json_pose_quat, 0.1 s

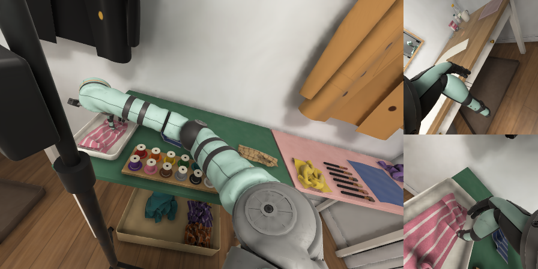R 682 -340 59, 2 -1 -100, 46 -89 1, 41, tips 13 12 104, 18 66 105, 4 66 105. L 666 221 168, 0 0 -100, -99 -16 0, 81, tips 13 10 103, 18 -89 104, 3 -89 105. Base. Head -55 30. Camera 213 -74 499, 31 -71 -63, -78 -57 26
{"right": {"position": [0.682, -0.340, 0.059], "rotation": [0.004, 0.972, 0.236, 0.007], "gripper": 0.041, "thumb": [0.013, 0.012, 0.104], "index": [0.018, 0.066, 0.105], "middle": [0.004, 0.066, 0.105]}, "left": {"position": [0.666, 0.221, 0.168], "rotation": [0.002, 0.762, -0.647, 0.000], "gripper": 0.081, "thumb": [0.013, 0.010, 0.103], "index": [0.018, -0.089, 0.104], "middle": [0.003, -0.089, 0.105]}, "base": [0.000, 0.000, 0.000], "head": [-0.961, 0.522]}

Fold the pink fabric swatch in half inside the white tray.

{"right": {"position": [0.686, -0.340, 0.045], "rotation": [0.008, 0.974, 0.227, -0.002]}}
